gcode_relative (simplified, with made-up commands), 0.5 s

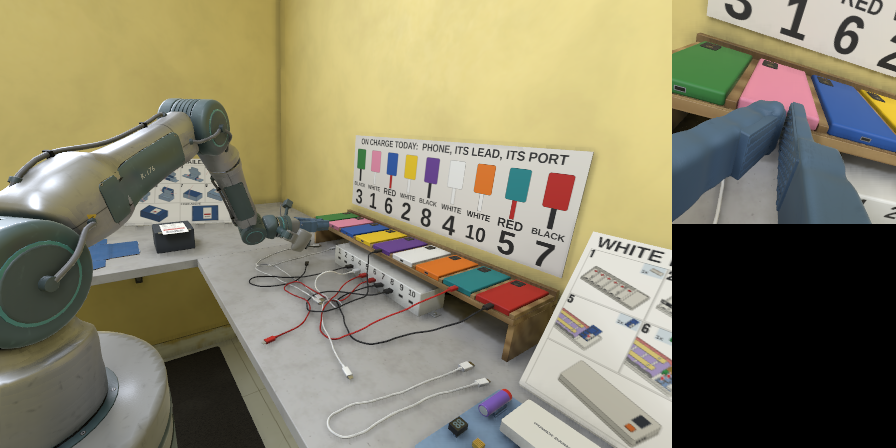R 492 675 112, 94 34 -8, 34 -94 1, 2. Base. Camera 303 -360 426, 21 94 -28, 98 -20 4

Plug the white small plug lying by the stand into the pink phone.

G91 G1 X-24.5 Y3.4 Z-31.7 A-3.4 B3.5 C3.2 S37.7
